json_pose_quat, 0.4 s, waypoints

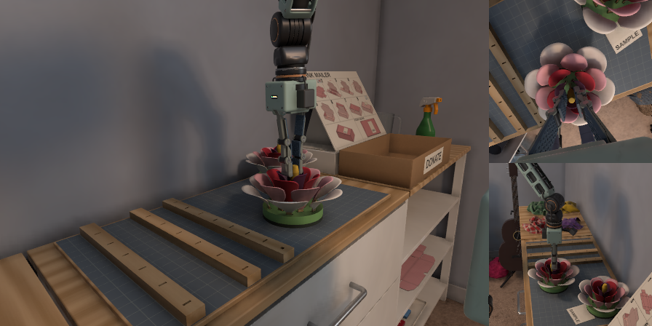R 482 -183 928, -1 -2 -100, -14 -99 2, 19. Base. Camera 75 369 1108, 69 -68 -25, -71 -70 -3
{"arm": {"position": [0.482, -0.183, 0.928], "rotation": [0.008, 0.998, -0.068, -0.003], "gripper": 0.019}, "base": [0.000, 0.000, 0.000]}

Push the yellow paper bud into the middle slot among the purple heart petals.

{"arm": {"gripper": 0.009}}
